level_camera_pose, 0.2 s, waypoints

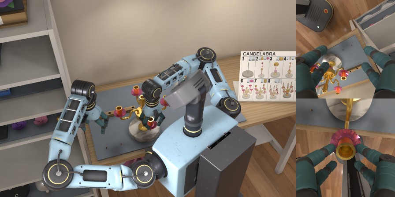R -8 1068 983, -1 100 3, 91 0 40, 35, tips 19 -26 131, 19 25 131, -19 25 131, -19 -26 131. L -243 926 838, 3 99 10, -97 0 24, 65, tips 18 40 131, 19 -41 131, -19 -40 131, -19 40 131. Base. Camera 1285, -2 68 73, 100 3 0
R498767496499600503591500540035t500500500i500500500m500500500r500500500 L439731460503599510403500524065t500500500i500500500m500500500r500500500 B500500500

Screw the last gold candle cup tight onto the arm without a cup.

R498767496499600502586500551034 L439731460503599510403501524065i500499500
